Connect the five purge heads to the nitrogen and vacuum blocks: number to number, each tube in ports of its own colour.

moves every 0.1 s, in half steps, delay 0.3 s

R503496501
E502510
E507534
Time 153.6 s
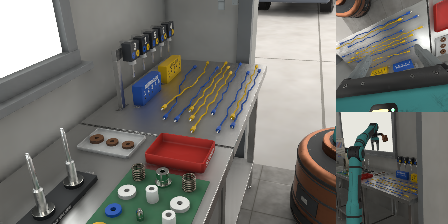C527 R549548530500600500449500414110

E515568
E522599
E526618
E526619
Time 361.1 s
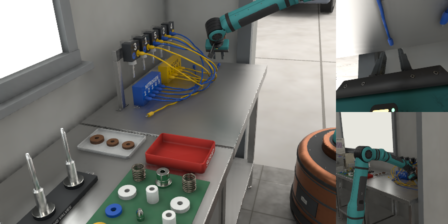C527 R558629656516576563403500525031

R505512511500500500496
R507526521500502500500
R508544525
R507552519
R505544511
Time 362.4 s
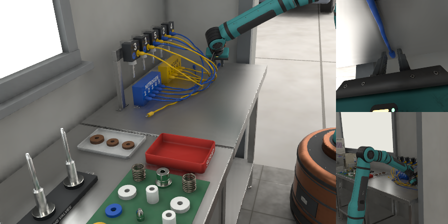C527 R559640660517576562403500526027

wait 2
R505480497500498500500
R510462489500494500500
R523450469501482502500
R534452446500470502500
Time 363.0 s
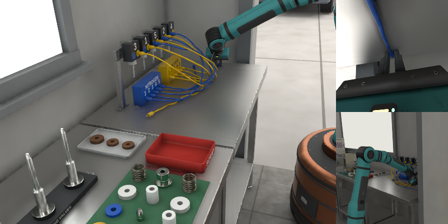C527 R559640660517576562403500526013

R543460427500458500500
R544466415498454500500
R540470407498452500500
R534470401498452500500
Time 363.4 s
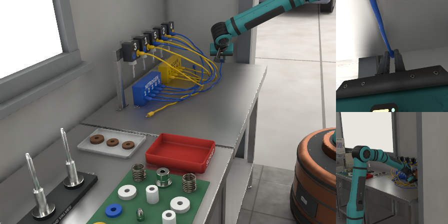C527 R563633654509576564401500514013

R528470393498452500500
R522470386498452500500
R514470379498452502500
R508470372500452502500
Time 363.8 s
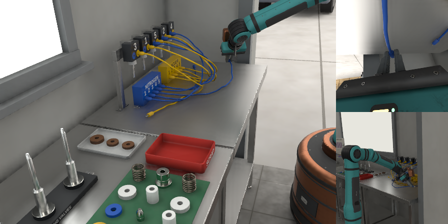C527 R570628638491576564401500486013

R502470368499452502500
R498470363498452499500
R493468362498454499500
R487464362498454499500
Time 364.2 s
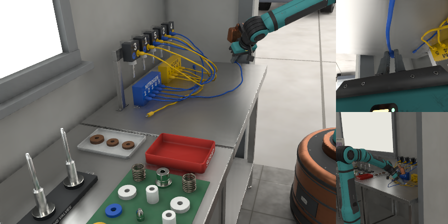C527 R572623617473576559409500458013

R475460364497456501500
R466458366497460500500
R453454371497464500500
R442452378499468501500
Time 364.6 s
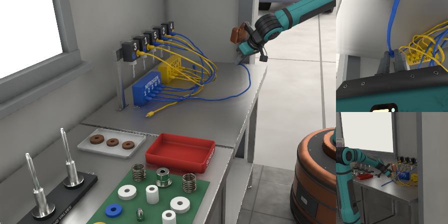C527 R570618594459576550424501435013

R429448386499472501500
R419444396498476501500
R413442402498480501500
R410442407498482501500
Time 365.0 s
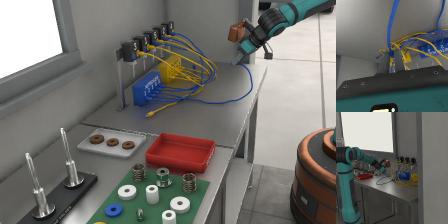C527 R562610572449577539439500421013

R408442409500482500500
R407442412500484500500
R402444418498484501500
R397448424499484503500
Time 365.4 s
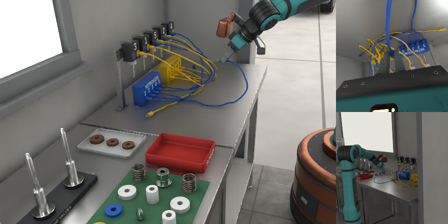C527 R547601555445577533449500414013

R388454438499486503500
R380460454499488503500
R372472475498492501500
R369480494500494500500
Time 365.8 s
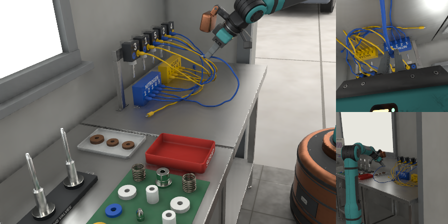C527 R530592541442577527458500409013

R367490513501496502500
R367496525
R372502535
R378506539
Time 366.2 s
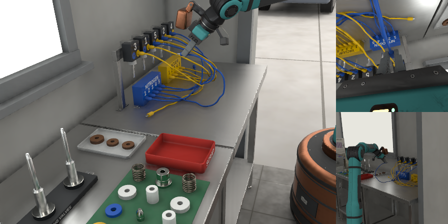C527 R507588536441577524462500407013

R390510538
R408512533
R433508527
R456502520
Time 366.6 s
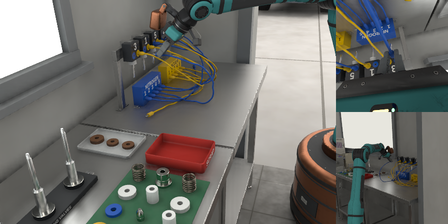C527 R485589542441577524463500407013

R478498511
hold
hold
R503496501
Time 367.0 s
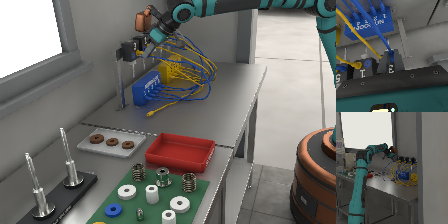C527 R473591546440577524463500407013

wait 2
R499498503501500502500
R493498503502500506500
R485500506503500507500
R483498507
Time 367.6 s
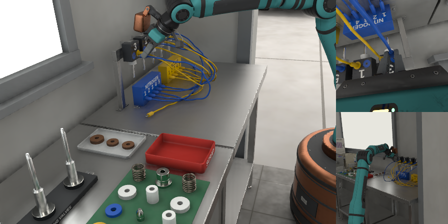C527 R472591546440576524463500407013

R482498509
R482496509
R479498513501500504500
R477496513502500506500
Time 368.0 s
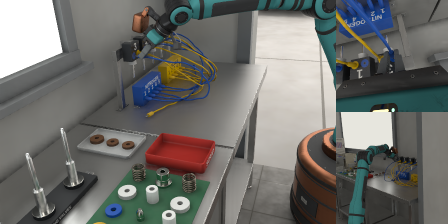C527 R469591547438574525463500407013

R472498516501500508500
R468498517501500508500
R468498517
R469498515
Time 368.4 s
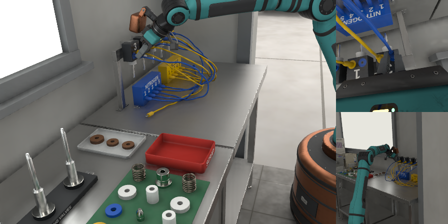C527 R467591548437574525463500407013

R482498509502498506500
R498496501501500502500
R504496499500500500500
R506496498
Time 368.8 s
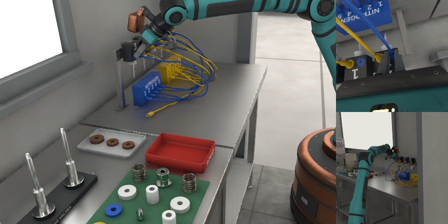C527 R465591549438574525463500407013

R506496500
hold
hold
R504494500500500500500
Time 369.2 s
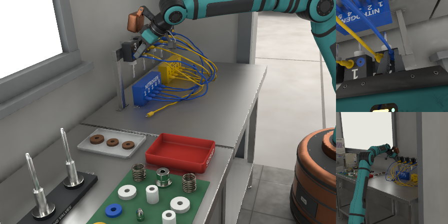C527 R465591549438574525463500407013

hold
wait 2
R506494500500500500511
hold
hold
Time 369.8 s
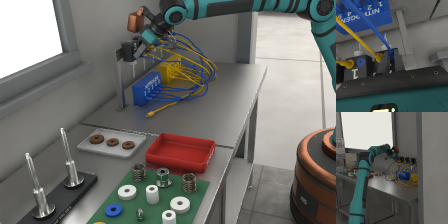C527 R465591549438574525463500407013

R502498499
R504496499
R514482497
R529466497500502500507
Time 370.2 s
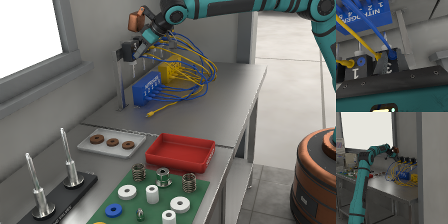C527 R466591549438574525463500407024

R550450519500506500500
R568446546500512500500
R573458584500520500500
R572476611500524500500
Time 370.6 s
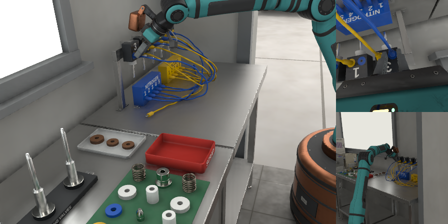C527 R466590548438574525463500407024

R569490624499526498500
R568494632499528498500
R569492631499528498500
R568494629499528498500
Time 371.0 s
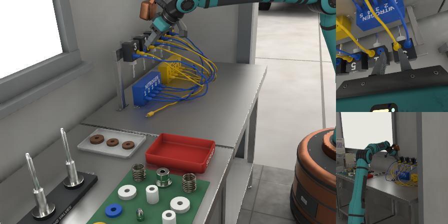C527 R478582560440574530454500411031

R569496630499528498500
R569498630502528499500
R568498630502528499500
R568498629502528499500
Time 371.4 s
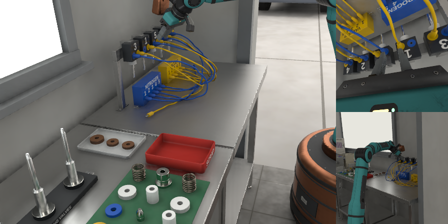C527 R490581582447575539441499420031

R570498629499528499500
R568498631499528499500
R570500629499528499500
R568500628500528500500
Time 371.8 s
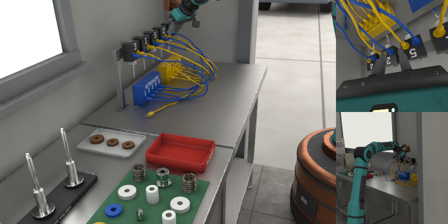C527 R501582604454575547428500430031

R569500627501528498500
R569500628501528498500
R569508627499528497500
R567522624498528499500
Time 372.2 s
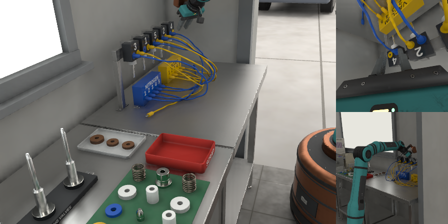C527 R512582627463576553418499443031

R558552605500526500500
R547584579500524500500
R527614544500518500500
R513630516500514500500
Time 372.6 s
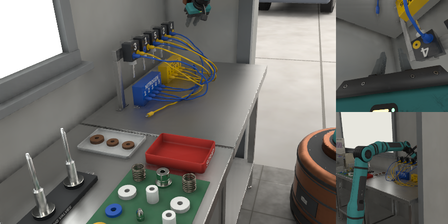C527 R524584648473577558410500457031

R503634497501510498500
R500634487501508498500
R495620482500506500500
R494602477
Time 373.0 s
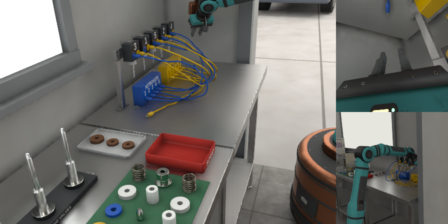C527 R529601659479577560405499468031

R492574477
R495548480500500500500
R498522487
R502508494
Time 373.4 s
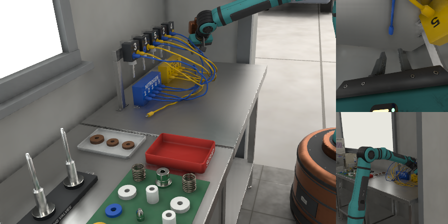C527 R529621657482577562404500472031

hold
hold
hold
hold
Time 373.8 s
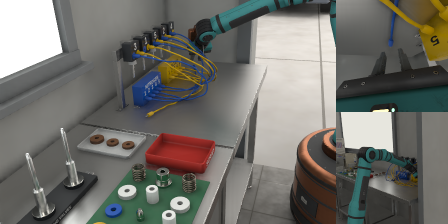C527 R528630653482577562404500473031

hold
R501496502
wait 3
R499512512500506500496
R496528520500510500500
R493546525500512500500
R495552519500510500500
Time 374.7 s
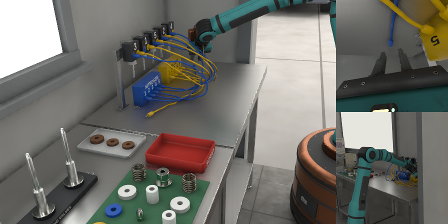C527 R527630654482577562404500472031

R499542512
R501530504
hold
hold
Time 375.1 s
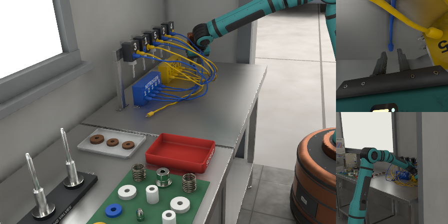C527 R526636657486577563402500478027

R502498500
R502498500500500500473
hold
hold
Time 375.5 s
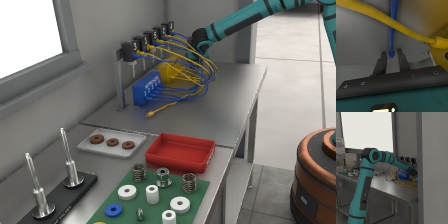C527 R526640658487577563402500479027

hold
hold
hold
R509482498
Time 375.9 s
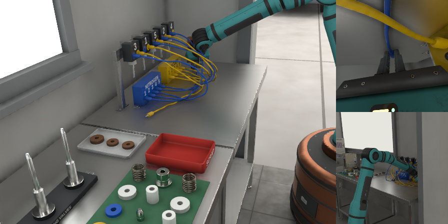C527 R526640658487577563402500479013

R516466491500498500500
R543454472500492502500
R571456454500486502500
R596466438500482500500
R606472430500478500500
R609478423498478499500
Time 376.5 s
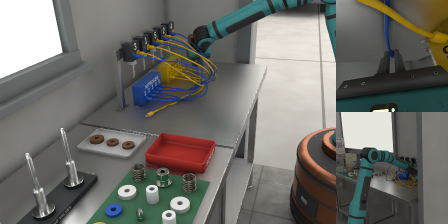C527 R528637656486577563402500478013

R608478419498476499500
R601476413498474499500
R593474406500472500500
R581470396500468500500
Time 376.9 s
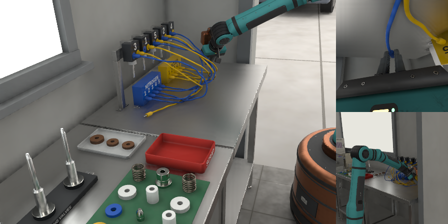C527 R543632646479576561405500468013

R571468388498466499500
R555466380498464499500
R541464375498462499500
R526462369498460499500
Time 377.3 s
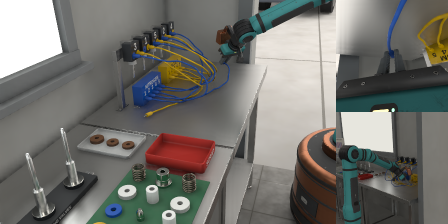C527 R561627628468576557413500451013

R513458367498460499500
R494452369497462500500
R479446371497464500500
R459442379499466501500
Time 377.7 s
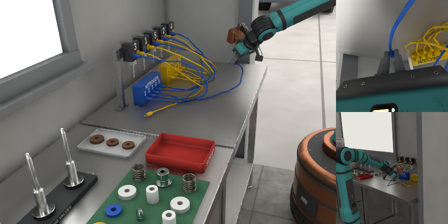C527 R569622610459576550423500436013

R444438386498470501500
R429432398498474501500
R416430409498480501500
R406428419500482500500
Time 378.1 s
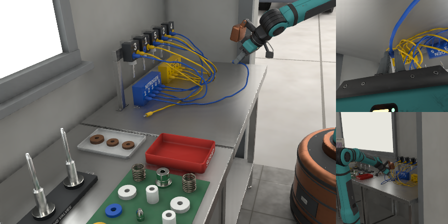C527 R568615588449577539440500420013

R402432425500486500500
R397434435500486500500
R392438443498488501500
R384446458498490501500
